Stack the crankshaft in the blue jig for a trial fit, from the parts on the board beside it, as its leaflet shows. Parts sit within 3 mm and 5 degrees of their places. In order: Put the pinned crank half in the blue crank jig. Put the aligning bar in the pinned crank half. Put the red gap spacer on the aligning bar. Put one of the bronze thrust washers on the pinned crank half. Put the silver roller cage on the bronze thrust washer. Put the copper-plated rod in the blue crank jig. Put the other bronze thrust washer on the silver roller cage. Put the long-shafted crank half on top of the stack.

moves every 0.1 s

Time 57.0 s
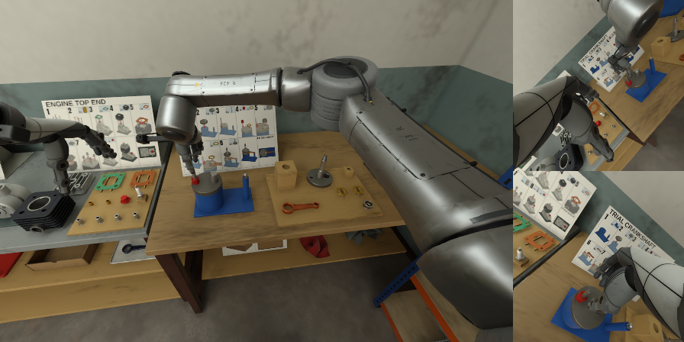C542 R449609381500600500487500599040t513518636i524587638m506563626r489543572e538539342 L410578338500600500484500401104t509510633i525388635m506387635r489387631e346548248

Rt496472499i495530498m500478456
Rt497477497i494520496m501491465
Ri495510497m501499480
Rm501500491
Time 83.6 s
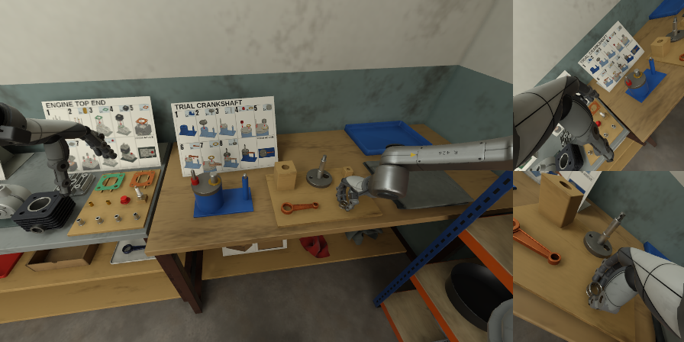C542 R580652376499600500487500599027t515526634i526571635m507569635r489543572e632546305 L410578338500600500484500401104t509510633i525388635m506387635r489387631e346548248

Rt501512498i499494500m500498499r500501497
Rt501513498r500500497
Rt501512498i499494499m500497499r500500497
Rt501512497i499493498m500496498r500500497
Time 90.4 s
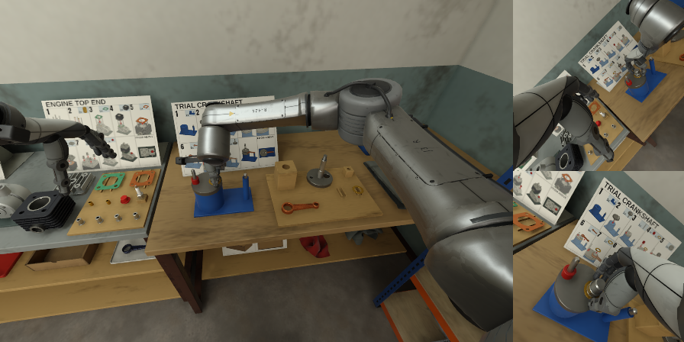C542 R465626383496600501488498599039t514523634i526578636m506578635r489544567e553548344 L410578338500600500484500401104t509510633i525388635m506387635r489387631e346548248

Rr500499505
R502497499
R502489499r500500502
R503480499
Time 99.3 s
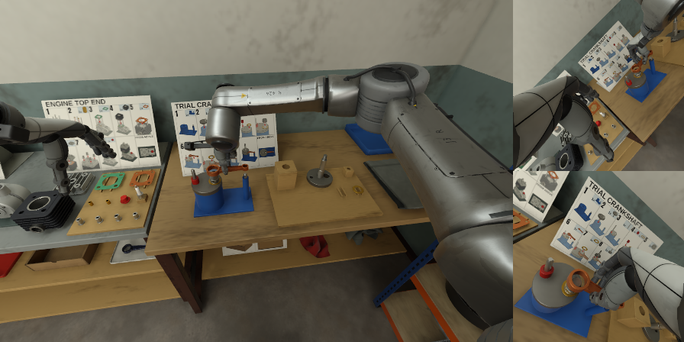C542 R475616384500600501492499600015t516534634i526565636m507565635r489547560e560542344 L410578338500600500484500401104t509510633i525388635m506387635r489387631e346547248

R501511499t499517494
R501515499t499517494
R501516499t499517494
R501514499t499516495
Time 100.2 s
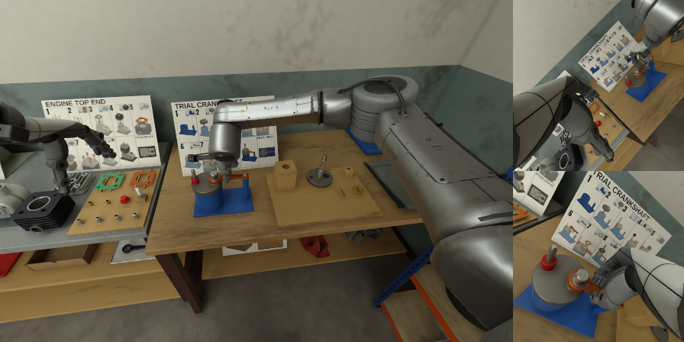C542 R475626384500600501493499600015t516534634i526565636m507565635r489547560e559547344 L410578337500600500484500401104t509510633i525388635m506387635r489387631e346547248

Rt499516495
R501499499t499512497i498492498m500495498
Rt500504499i499497499m500498499
Rt500499500i500501500m500501500
hold
Ri500501500m500501500
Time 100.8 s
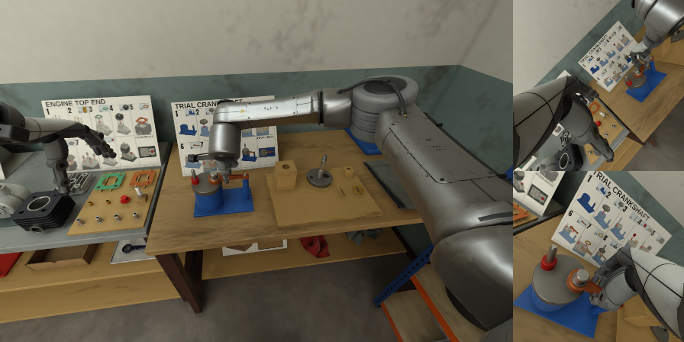C542 R475626384500600501493499600019t515532634i526567636m507567635r489547560e559547344 L410578338500600500484500401104t509510633i525388635m506387635r489387631e346547248

Rt500500499i500501500m500501500
R501499499t500498500i500503500m500503500
Rt499494500i500507500m500506500r500499503
Ri500507499m500506500r500499506
Rt499497500i500504499
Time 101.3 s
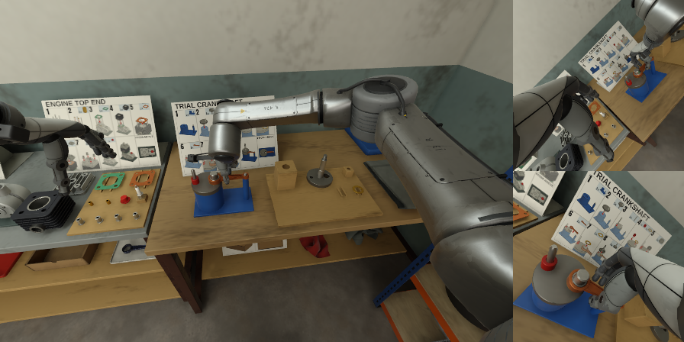C542 R475626384500600501493499600029t515527634i526573636m507572635r489546563e559547344 L410578338500600500484500401104t509510633i525388635m506387635r489387631e346547248

Rt500501500r500499506
Rt500501500r500498505
R501498499r500498504
R501491499
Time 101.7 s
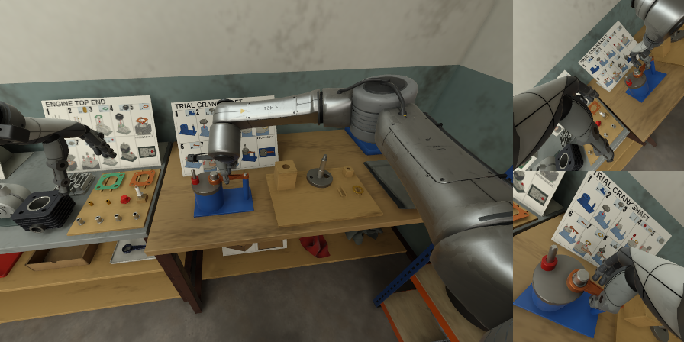C542 R475625384500600501493499600030t515527634i526574635m507574635r489544570e559547344 L410578338500600500484500401104t509510633i525388635m506387635r489387631e346547248

R501483499
R501472499r500500501
R501465499
R501468499
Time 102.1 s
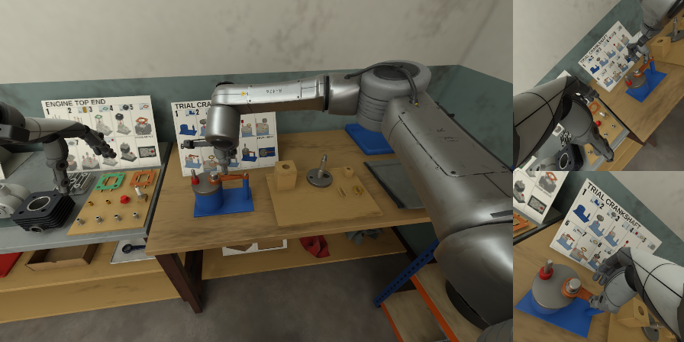C542 R475613384499600501493499600030t515527634i526574635m507574635r489544571e561541344 L410578338500600500484500401104t509510633i525388635m506387635r489387631e346547248

R502477499
R501488499
hold
hold
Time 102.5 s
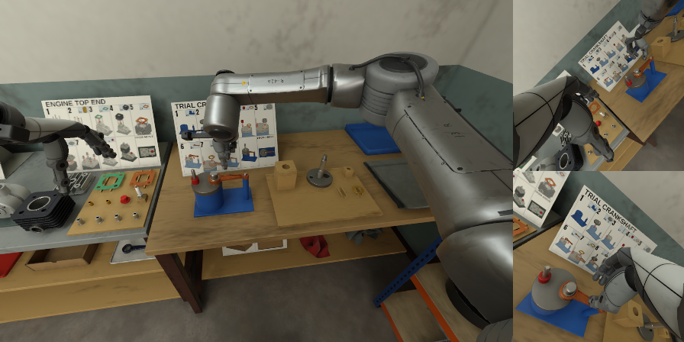C542 R475609384500600501493499600030t515527634i526574635m507574635r489544571e561537343 L410578338500600500484500401104t509510633i525388635m506387635r489387631e346547248

hold
Rt499496501i499506502m499496498
Rt498485502i497518503m498482485
Rt496472501i495528501m499473464
Rt495468498i492530497m500480458
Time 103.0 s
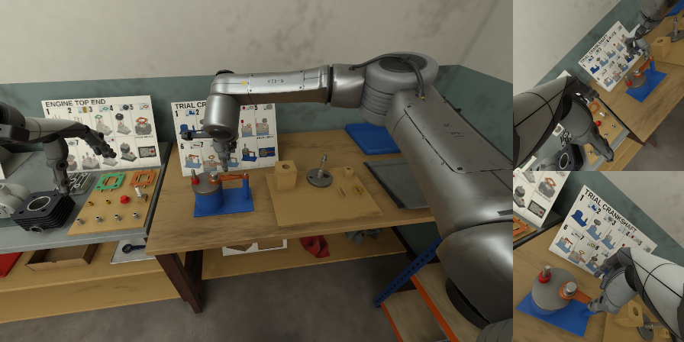C542 R475609384500600501493499600043t512514636i523591638m505555619r489544571e561537343 L410578338500600500484500401104t509510633i525388635m506387635r489387631e346547248

Rt497476497i494521496m501492463
Ri495511497m501498482
Rm501498493
Ri499501500m500500496
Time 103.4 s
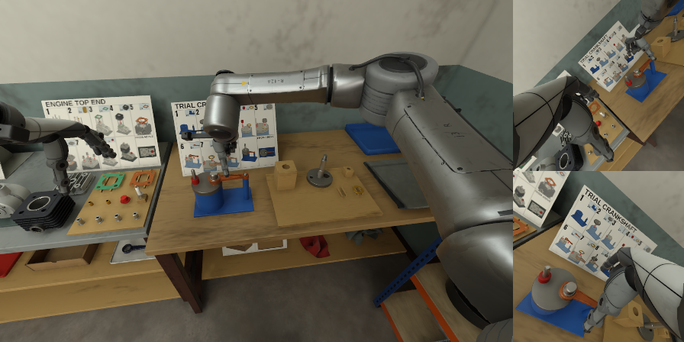C542 R475609384500600501493499600073t509490633i516612634m507546584r489544571e561537343 L410578338500600500484500401104t509510633i525388635m506387635r489387631e346547248

hold
hold
hold
R510500500500502500500t500504501i500498501
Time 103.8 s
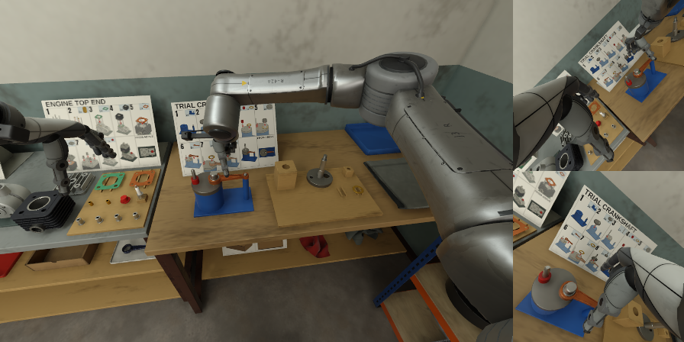C542 R475609384500600501493499600073t509490633i516612634m506547580r489544571e561537343 L410578338500600500484500401104t509510633i525388635m506387635r489387631e346547248

R520502501500504500500t501507501i500495501
R534504502500506500500t502510501i500492501
R545506503499508500500t502510500i500491501
R551507504499509500500t502509500i500490500
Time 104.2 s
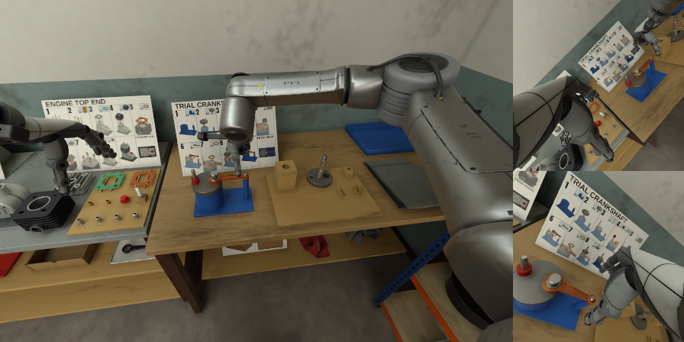C542 R488611385500600500501500600059t510500634i516604636m506547580r489544571e571537342 L410578338500600500484500401104t509510633i525388635m506387635r489387631e346547248

R552508504500509500500t502509498i500490499
R553508504500510499500t502510494i500490495
R553508504500510499500t503510491i500490492
R553507504500510500500t503509490i500490490
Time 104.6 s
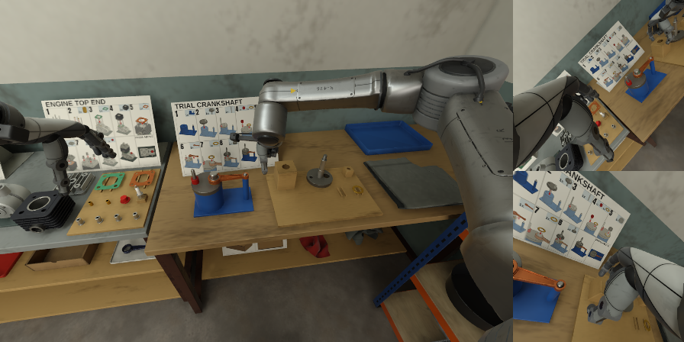C542 R507614387500600501514499599041t512511631i516591633m506547580r489544571e587538338 L410578338500600500484500401104t509510633i525388635m506387635r489387631e346547248

R553508504499510500500t501504495i500496495
R553508504499510500500t501503497i500496496
R553508504500510499500t499500502i500499500
R553508504500510499500t500504502i501494499m500500498r500500498
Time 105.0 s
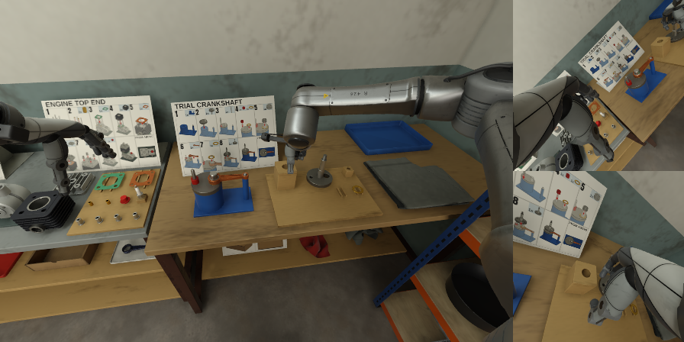C542 R532618389500600500530500595031t514518623i516583625m506547580r489544571e601538331 L410578338500600500484500401104t509510633i525388635m506387635r489387631e346547248

R553508503500510500500t500499500i500499499m501500500r500499500
R553508503500510500500t499500500i500499499r500499500
R552509504500510500500t500506497i500495498m500500499r500500499
R551511504500510499500t500501498i499501500m499500500r500501500
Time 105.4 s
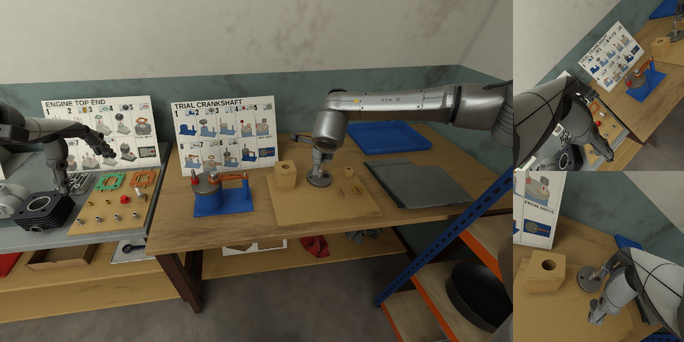C542 R555623391499600500544500590028t514519624i517580624m507547580r489543571e613539324 L410578338500600500484500401104t509510633i525388635m506387635r489387631e346547248

R551514504500510499500i500502500
R550517504500509500500m500500501
R549520503500509500500r500500501e512505490
R548521503500509500500
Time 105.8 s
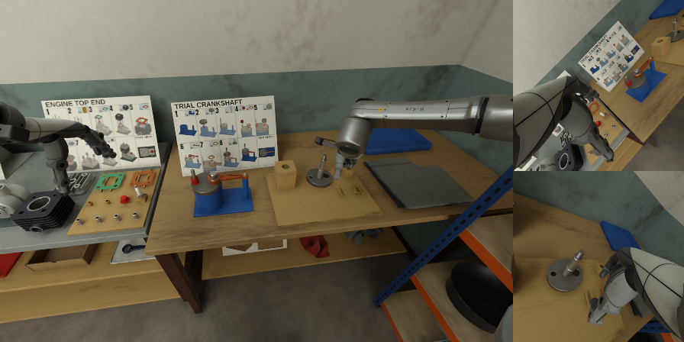C542 R576630392500600499556501583029t515519622i517582624m506547580r489544571e620541317 L410578338500600500484500401104t509510633i525388635m506387635r489387631e346547248

R547521503500509500500
R545521503500509500500
R542521503501508499500
R528520501501505499500
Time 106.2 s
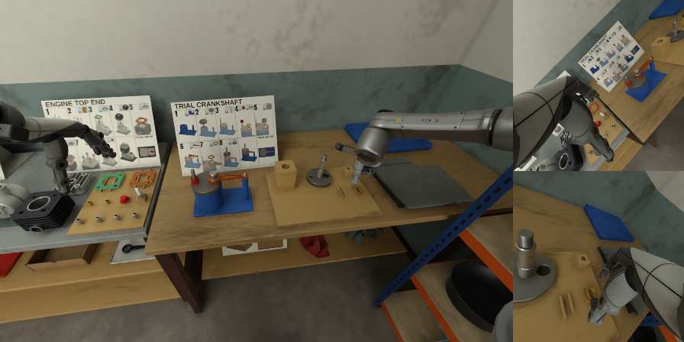C542 R596640394500600499566501575029t515519622i517582624m507547580r489544572e624545314 L410578338500600500484500401104t509510633i525388635m506387635r489387631e345547248

R513517500
R504509499500501500500
R501502499
hold
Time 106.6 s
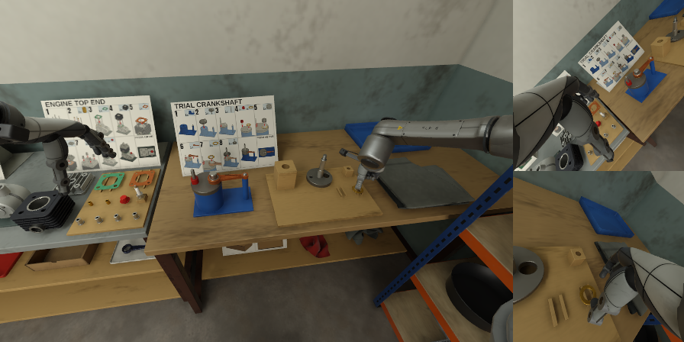C542 R600645394500600499568501573029t515519622i517582624m507547580r489544572e624547314 L410578338500600500484500401104t509510633i525388635m506387635r489387631e346547248

hold
hold
R499499499
R498499499
hold
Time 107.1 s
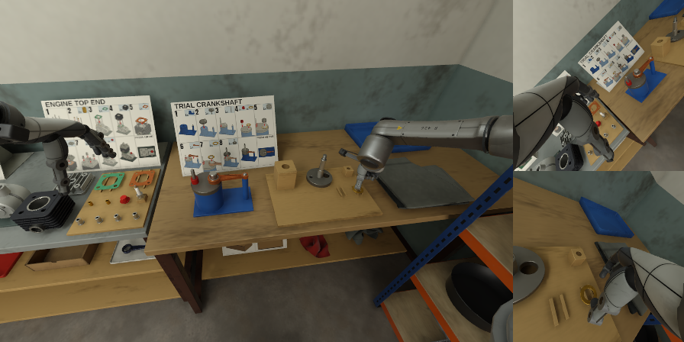C542 R599645394500600499568501573029t515519622i517582624m507547580r489544572e624547314 L410578338500600500484500401104t509510633i525388635m506387635r489387631e346547248

R499498499
hold
hold
R500504498501500500500
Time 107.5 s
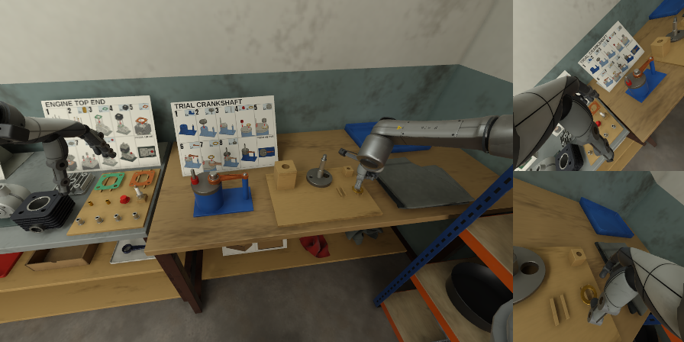C542 R599645394500600499568501573029t515519622i517582624m507547580r489544572e624547314 L410578338500600500484500401104t509510633i525388635m506387635r489387631e346547248

R499510496
R499514496
R499515497
R500514498
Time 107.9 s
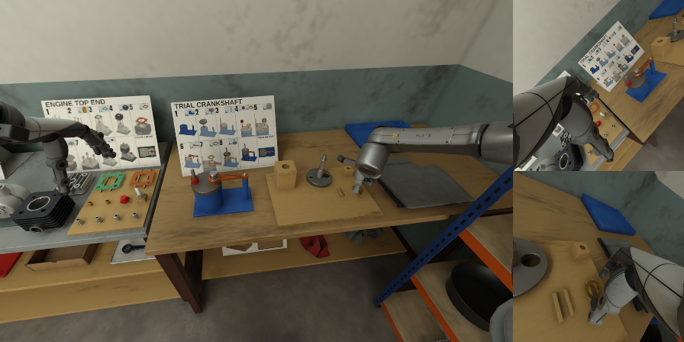C542 R599651393500600500568500573029t515519622i517582624m507547580r489544572e623550315 L410578338500600500484500401104t509510633i525388635m506387635r489387631e346547248

R500510499
R500504499
hold
hold
R500499499
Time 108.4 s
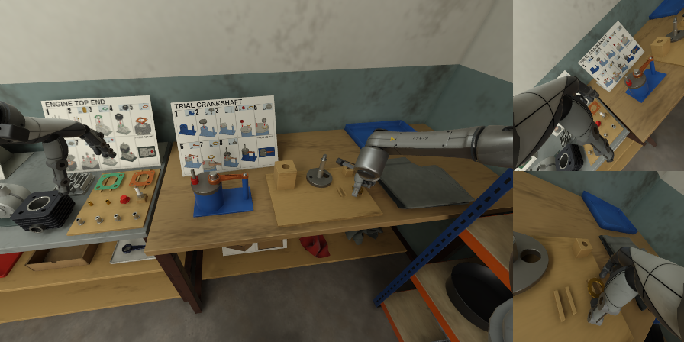C542 R599653393500600500568500573029t515519622i517582624m507547580r489544572e623552316 L410578338500600500484500401104t509510633i525388635m506387635r489387631e346547248

Rt500502500i500498500
Rt501505500i501495500
hold
Rt501504500i501495500
Rt501504500i500495500
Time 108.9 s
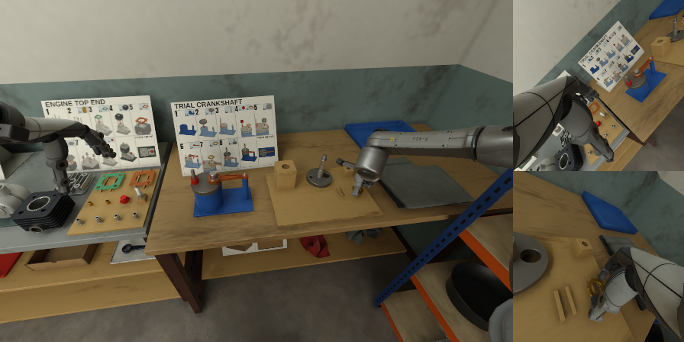C542 R599653393500600500568500573022t515524622i518577624m507547580r489544572e623552316 L410578338500600500484500401104t509510633i525388635m506387635r489387631e346547248

Rt501504500i500495500
Rt500501499i500499499
Rt500504499i500496498m500500498r500500498
Rt500504499m500500496r500500497
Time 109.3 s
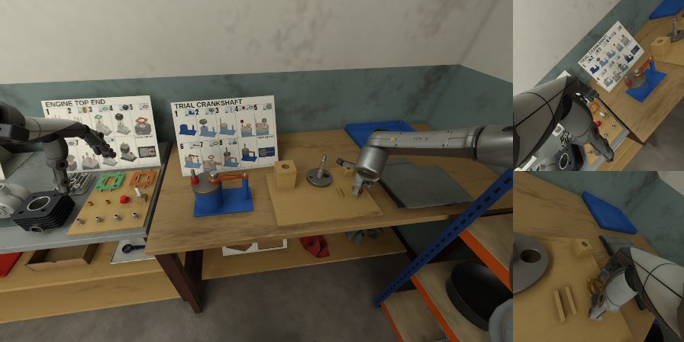C542 R599653393500600500568500573019t516525622i517575623m507547579r489544571e623552316 L410578338500600500484500401104t509510633i525388635m506387635r489387631e346547248

Rr500500497
Rt500503500m500500497r500500497
R500496499i500497500m500500497r500500497
R500493499
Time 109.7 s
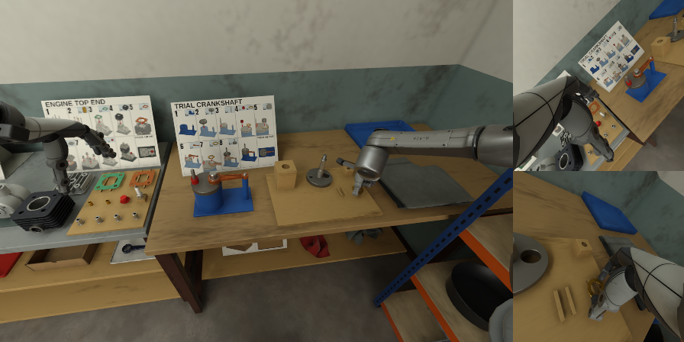C542 R599652393500600500568500573019t515525622i517575623m507547575r489544567e623552315 L410578338500600500484500401104t509510633i525388635m506387635r489387631e346547248

R500488499t500503499r500501498
R500484499t500504499i500496499
R499482499
R499483499
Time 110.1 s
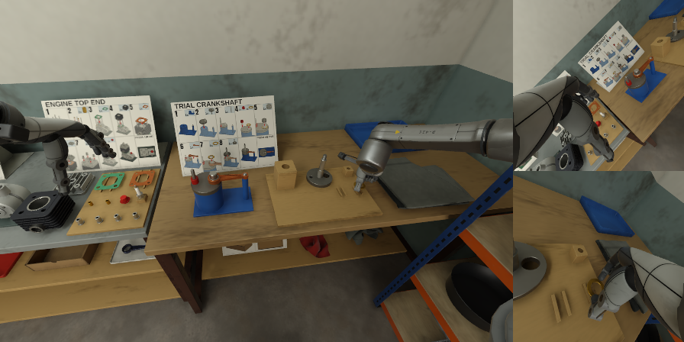C542 R599647393500600500568500573019t516525622i517575624m507547574r489545565e624549314 L410578338500600500484500401104t509510633i525388635m506387635r489387631e346547248

R500489499
hold
hold
R491497499501498500500
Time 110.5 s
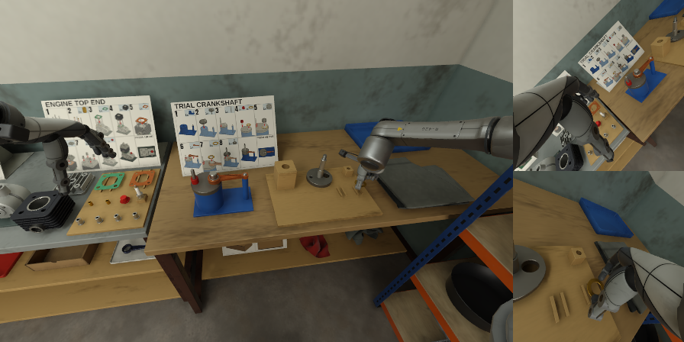C542 R598644393500600500568500573019t516525622i517575624m507547574r489545565e625547313 L410578338500600500484500401104t509510633i525388635m506387635r489387631e345547248

R480494498501496500500
R466490496500494500500
R454488495500492500500
R448486495500490500500e484496515
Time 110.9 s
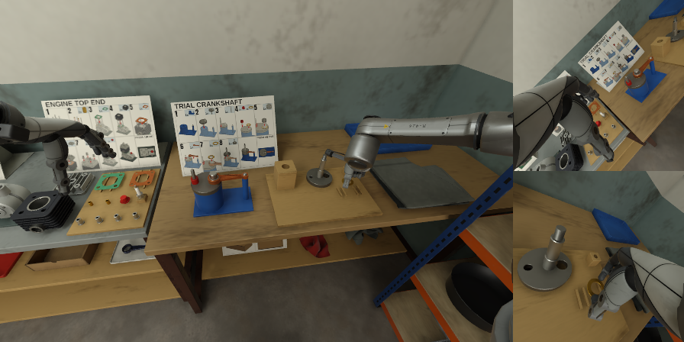C542 R585641392500600501562500579019t516525622i517575624m507547574r489545565e622546316 L410578338500600500484500401104t509510633i525388635m506387635r489387631e345547248

R446485495500489500500e482495516
R447486494501490501500e480496517
R447486494501490501500e479498517
R447485495500490501500
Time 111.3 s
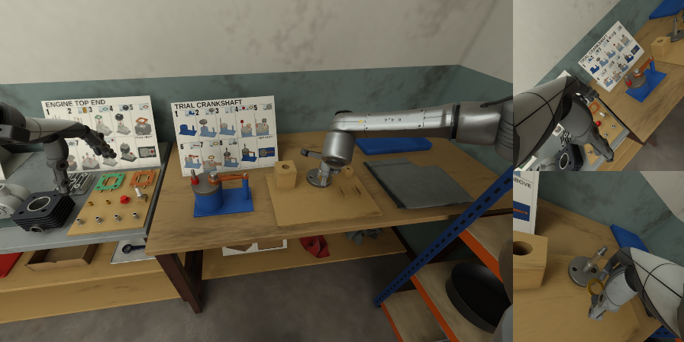C542 R562636391499600502549499587019t516525622i517575624m507547574r489545565e614544323 L410578338500600500484500401104t509510633i525388635m506387635r489387631e346548248

R446486495500490501500
R446487494500490501500
R446486494500490501500
R447487495500490500500
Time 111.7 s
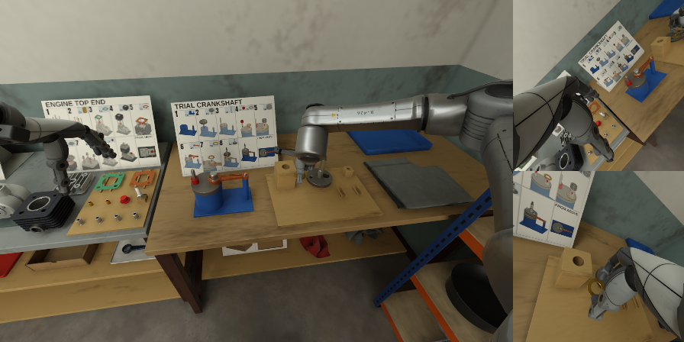C542 R536629389498600502533499594019t516525622i517575624m507547574r489545565e604544330 L410578338500600500484500401104t509510633i525388635m506387635r489387631e346548248

R447488495501490501500
R447488494501490501500
R446488494501489501500t500504499
R446489495501489501500i501496499
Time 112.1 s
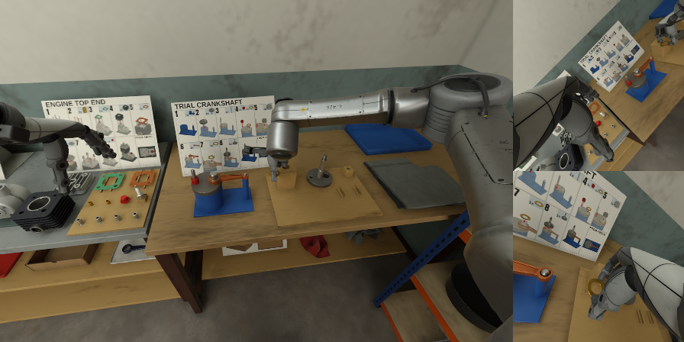C542 R513625387497600502518498598019t516525622i517575624m507547574r489545565e591544337 L410578338500600500484500401104t509510633i525388635m506387635r489387631e346547248

R447489495500490501500
R447488495500490501500
R447488494501490501500t500504499
R447488494501490501500t500503500
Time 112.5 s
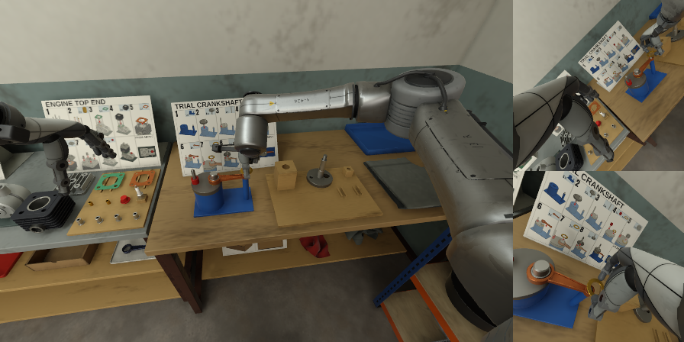C542 R489620385496600502503498600019t516525622i518575624m507547574r489545565e575543342 L410578338500600500484500401104t509510633i525388635m506387635r489387631e346547248

R447489494501490501500m500500499
R448489495501490501500t500504499
R453491495501490501500t500505499i500495498r500500499
R467500496501493502500t500506499m500501498r500500498
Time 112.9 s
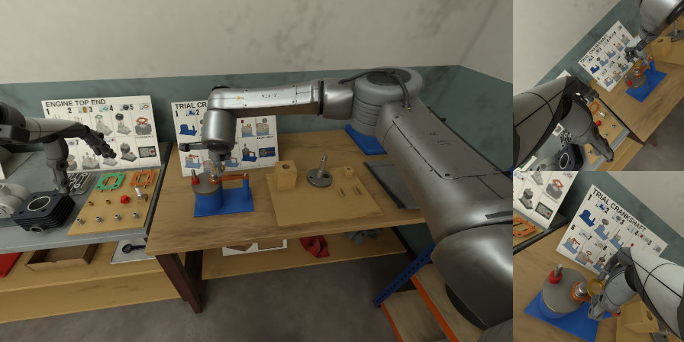C542 R468616384496600502489497599019t515525623i517574624m507547573r489545565e559543344 L410578338500600500484500401104t509510633i525388635m506387635r489387631e346547248

R482508497501496502500i501494498r500501498
R495508499t500507498m500500497r500501498
Rt500505499i501495499m500500498r500501498
Rt500504499i500496499m501500500r499500500
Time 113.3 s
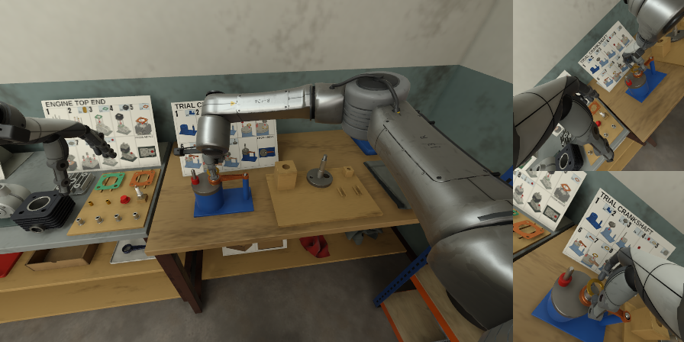C542 R465619383494600503487497599019t515525623i518574624m507548570r489546562e555545344 L410578338500600500484500401104t509510633i525388635m506387635r489387631e346547248

Rm500500502r500499501
R501499499r500499502
Rm500500502
R502499499
R503499499
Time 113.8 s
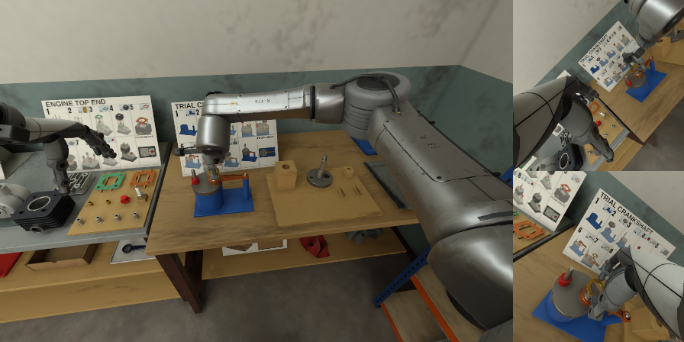C542 R465619383494600503487497599019t515525623i517574624m507548572r489545564e555545344 L410578338500600500484500401104t509510633i525388635m506387635r489387631e346547248

hold
hold
hold
R501501498499500500500
R501503497498501500500
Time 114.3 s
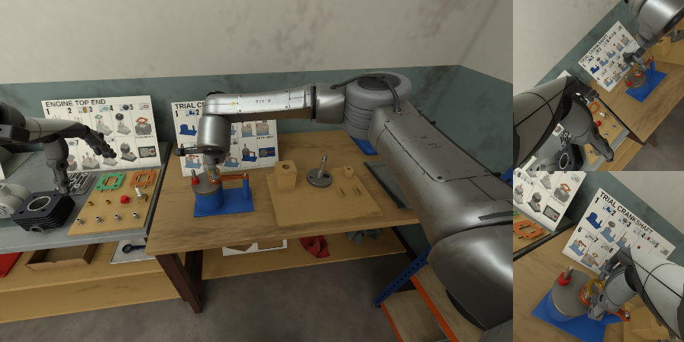C542 R465619383494600502487497599019t515525623i517574624m507548573r489545564e555546344 L410578338500600500484500401104t509510633i525388635m506387635r489387631e346547248

R501504497
R501505498
hold
hold
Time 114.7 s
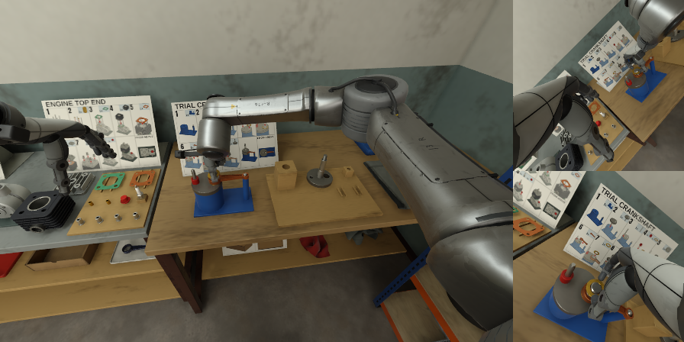C542 R465621383494600501488498599019t515525623i517574624m507548573r489545564e555547344 L410578338500600500484500401104t509510633i525388635m506387635r489387631e346547248

hold
R502499500
hold
R502499500500499501500
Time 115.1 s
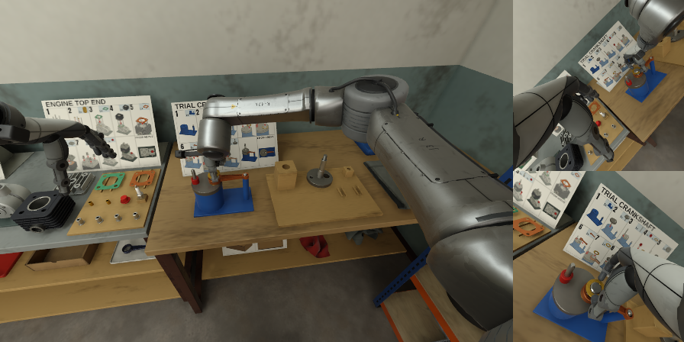C542 R465622383494600501488498599019t515525623i517574624m507548573r489545564e555547344 L410578338500600500484500401104t509510633i525388635m506387635r489387631e346547248

hold
R502499499500500500500
R501500499
R501501499
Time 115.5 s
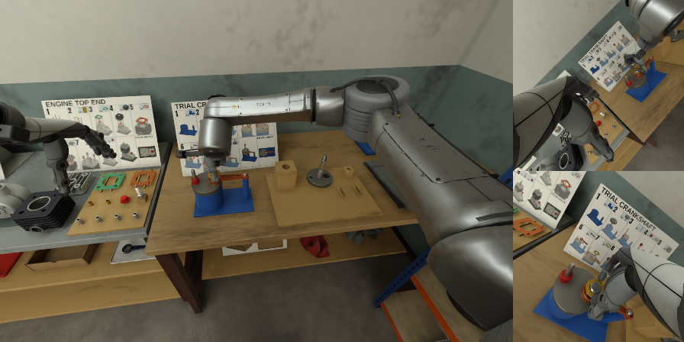C542 R465622383494600501487499599019t515525623i517574624m507548573r489545564e555547344 L410578338500600500484500401104t509510633i525388635m506387635r489387631e346547248

R501501499
hold
hold
hold
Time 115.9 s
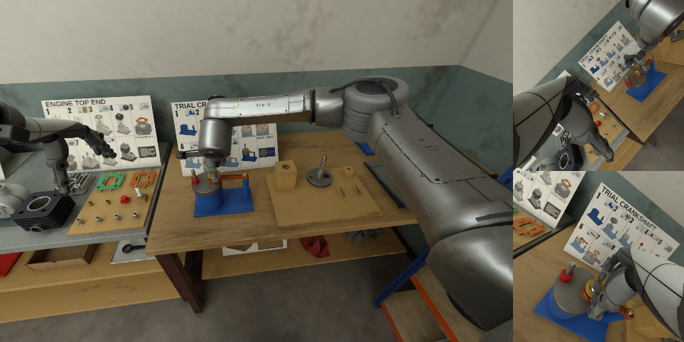C542 R465622383494600501487499599019t515525623i517574624m507548573r489545564e555547344 L410578338500600500484500401104t509510633i525388635m506387635r489387631e346547248

R501504499
R501508499
R501506499
hold
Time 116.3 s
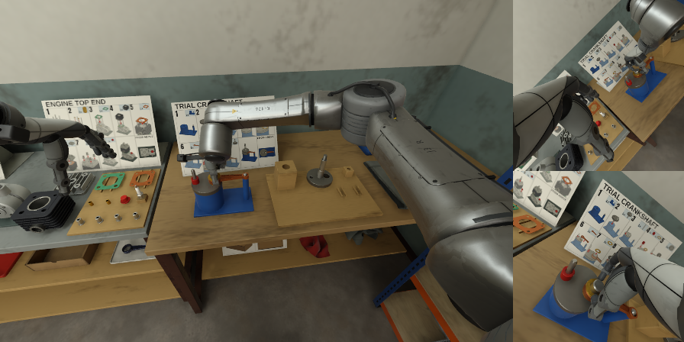C542 R465625383494600501487499599019t515525623i517574624m507548573r489545564e555549344 L410578338500600500484500401104t509510633i525388635m506387635r489387631e346547248

hold
hold
hold
Rt500502499i500498499
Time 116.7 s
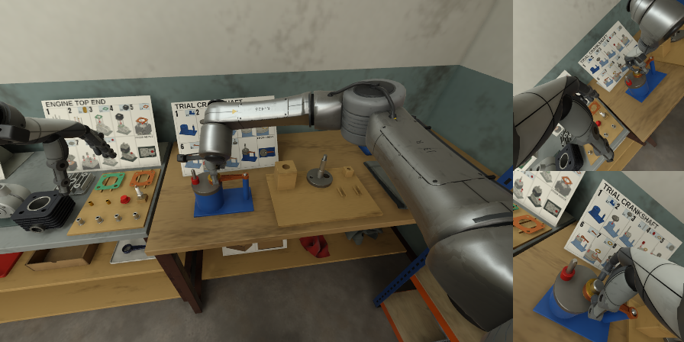C542 R465625383494600501487499599019t515525623i517574624m507548573r489545564e555549344 L410578338500600500484500401104t509510633i525388635m506387635r489387631e346547248

Rt500501500i500499500
Rt500499500i500501500
hold
Rt500498500i500502500
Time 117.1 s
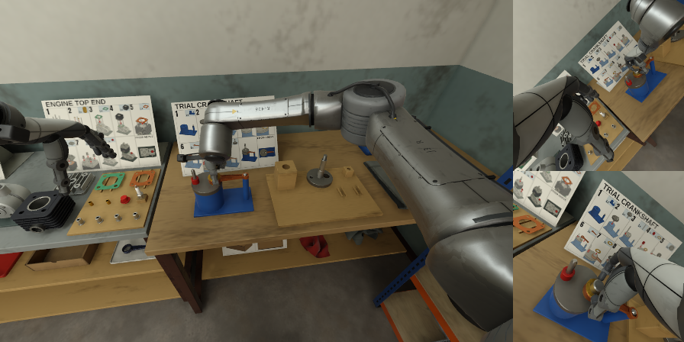C542 R465625383494600501487499599020t515525623i517575624m507548573r489545564e555549344 L410578338500600500484500401104t509510633i525388635m506387635r489387631e346547248

Rt499496500i499505500m500500503r500499503
Rt499494500i499507500m500499505r500499505
Rt499496500m500499506r500499505
Rr500500504
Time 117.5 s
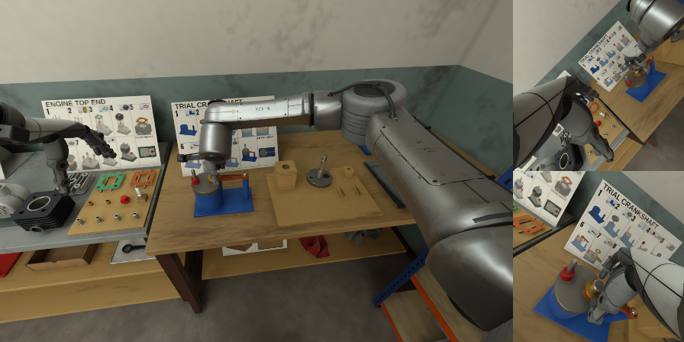C542 R465625383494600501487499599028t515520623i516581624m507547577r489544568e555549344 L410578338500600500484500401104t509510633i525388635m506387635r489387631e346547248

Rm500500503
R501495499r500500502
R501488499
R501479499500500499500
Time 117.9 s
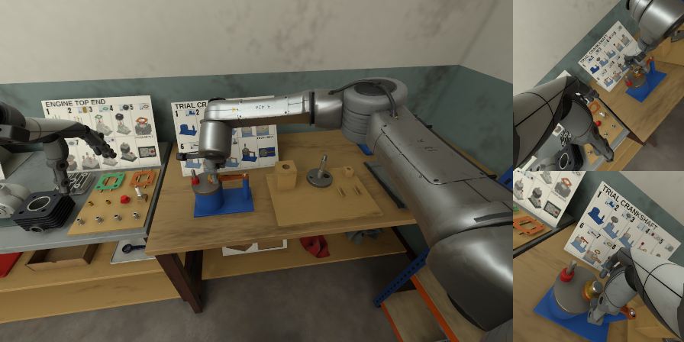C542 R465622383494600501487498599029t515519623i516582624m507547580r489544571e555547344 L410578338500600500484500401104t509510633i525388635m506387635r489387631e346547248

R501470499500500497500
R501468499500500496500
R500473499499500496500
R501483500
